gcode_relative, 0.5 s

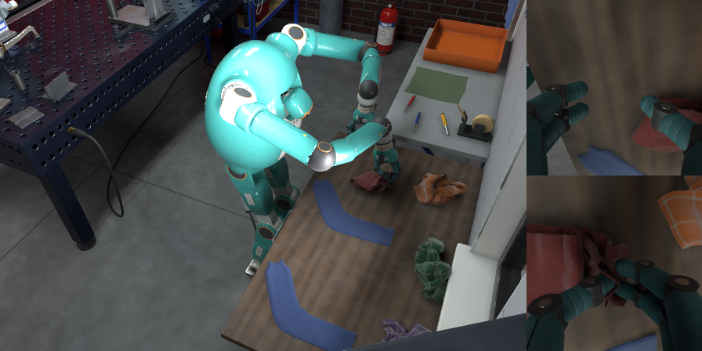R 525 -22 850, 27 0 -96, 96 -11 27, 0, tips 0 -6 142, 12 8 145, -12 7 145. L 377 104 896, 0 0 -100, 96 -26 0, 49, tips 0 34 145, 12 -33 147, -12 -32 147. Base. Camera 650 -1306 2078, -33 64 -70, 91 42 -4

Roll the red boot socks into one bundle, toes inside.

T1 G91 G1 X-23.7 Y0.4 Z8.1
T2 G91 G1 X0.0 Y0.0 Z0.0 A0.0 B0.0 C0.0 S49.4
